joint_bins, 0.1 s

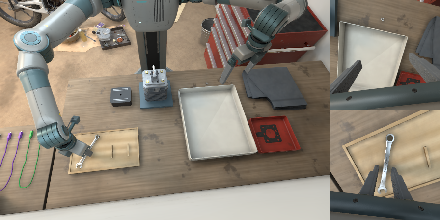R joints 96 33 -114 55 -74 77 -130, 770 -374 32, 0 0 -100, 51 86 0, 33. L joints 105 54 -84 105 -77 104 -107, 561 329 238, 0 0 -100, -34 94 0, 128. Torso joints 670. Base. Camera 973 -44 813, -43 7 -90, 12 99 2

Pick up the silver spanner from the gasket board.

128 128 128 128 128 128 128 66 128 128 128 128 128 128 128 255 128 128 128 128
